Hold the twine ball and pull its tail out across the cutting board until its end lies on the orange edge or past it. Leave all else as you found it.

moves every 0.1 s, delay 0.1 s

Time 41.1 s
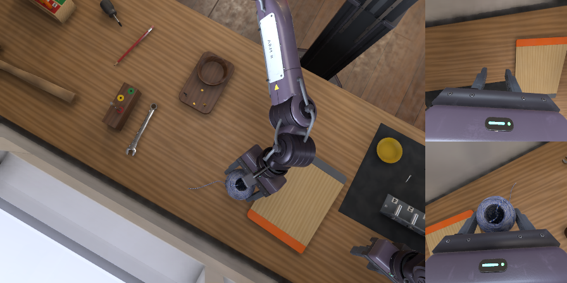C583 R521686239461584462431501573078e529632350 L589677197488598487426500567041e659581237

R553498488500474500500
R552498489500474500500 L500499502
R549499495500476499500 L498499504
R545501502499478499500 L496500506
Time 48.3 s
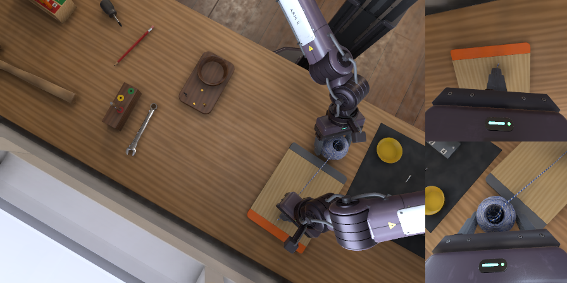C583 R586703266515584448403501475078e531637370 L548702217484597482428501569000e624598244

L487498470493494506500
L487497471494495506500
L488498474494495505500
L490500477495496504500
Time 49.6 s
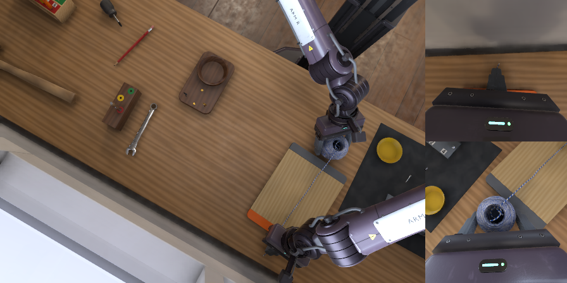C583 R586703266515584448403501475078e531637370 L538705195475591466420500560000e612601251

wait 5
L502498502500500500530
hold
hold
hold
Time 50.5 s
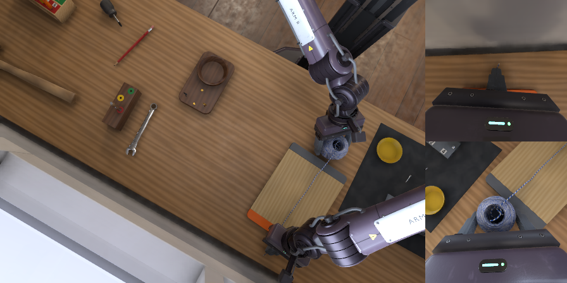C583 R586703266515584448403501475078e531637370 L539705195475591466420500560009e613601250

hold
hold
hold
L501495502
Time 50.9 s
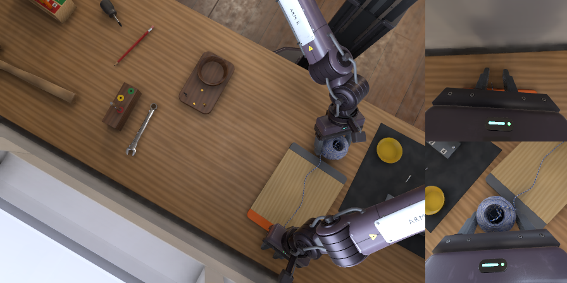C583 R586703266515584448403501475078e531637370 L539705195475591466420500560030e613601250

L501489502
L503481501
L506475501
L514470501e523482482
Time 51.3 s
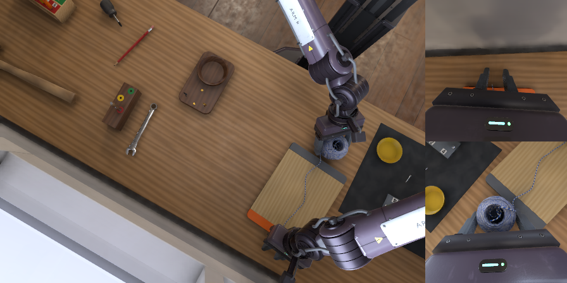C583 R586703266515584448403502475078e531637370 L539699195475591466420500560030e618598246

L521466500
L526467500
L527470501
L521477501
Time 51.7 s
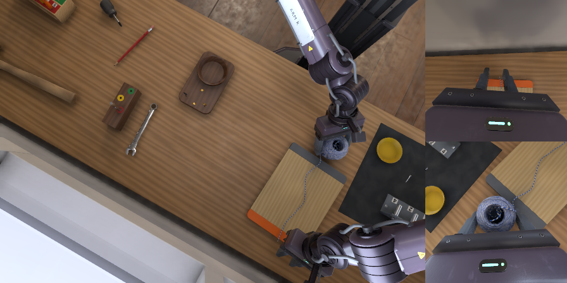C583 R586703266515584448403501475078e531637370 L549685195475590466420500560030e634589238

L513484500
L506492501
hold
hold
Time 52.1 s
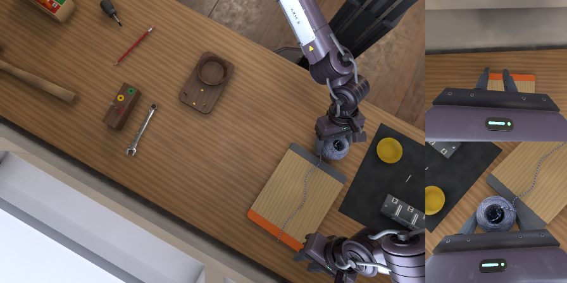C583 R586703266515584448403501475078e531637370 L554679194474590466420500560030e639587237

hold
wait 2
R500499501500500500524
hold
hold
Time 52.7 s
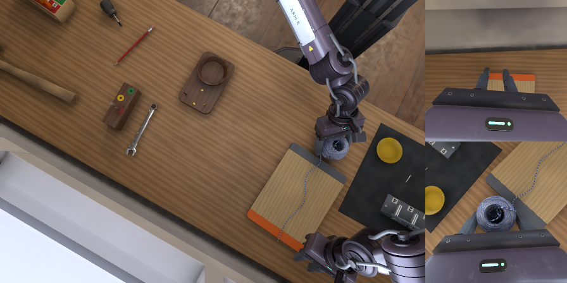C583 R586703266515584448403501475078e531637370 L554679194475591466420500560030e639587237

L500499502
hold
hold
R500498503
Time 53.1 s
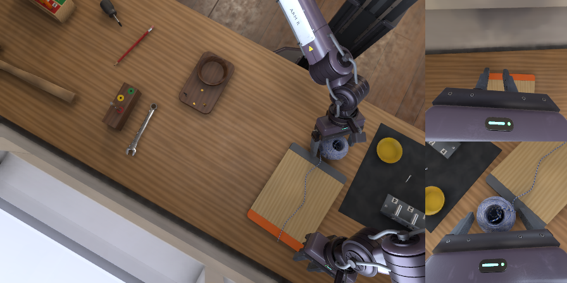C583 R586703266515584448403501475102e531637370 L554679194475591466420500560030e639587237

R499494505
R498489508
R496483512
R496478515
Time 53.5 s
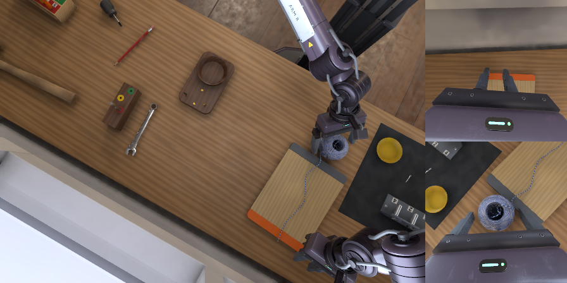C583 R586700268515584448403501475102e530637372 L554679194475591466420500560030e639587237

R495474517
R495473518
R496475517
R497480513
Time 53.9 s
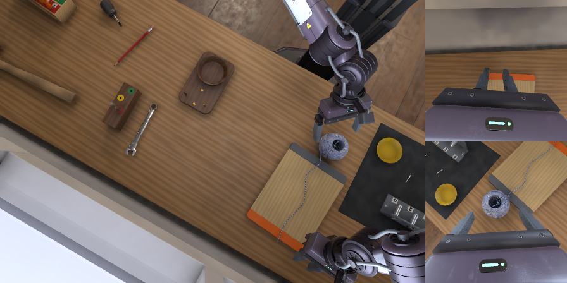C583 R583687276515584448403501475102e526636381 L554679194475591466420500560030e639587237

R498486509
R499492506
hold
hold
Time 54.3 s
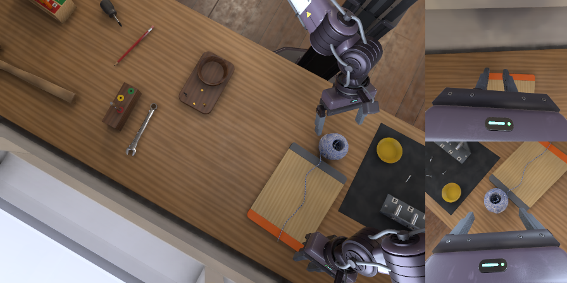C583 R583683279515584448403502475102e525635383 L554679194475591466420500560030e639587237

hold
hold
hold
hold
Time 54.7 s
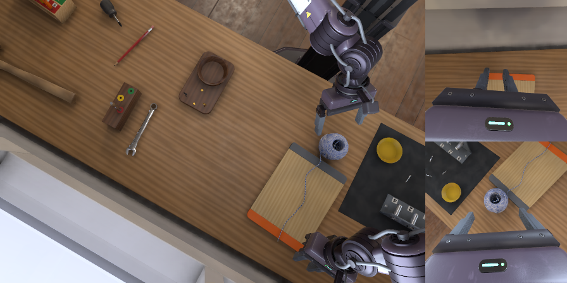C583 R583683279515584448403502475102e525635383 L554679194475591466420500560030e639587237

hold
hold
hold
hold
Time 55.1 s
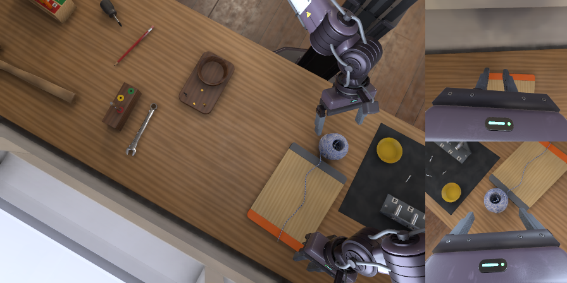C583 R583683279515584448403501475102e525635383 L554679194475591466420500560030e639587237

done
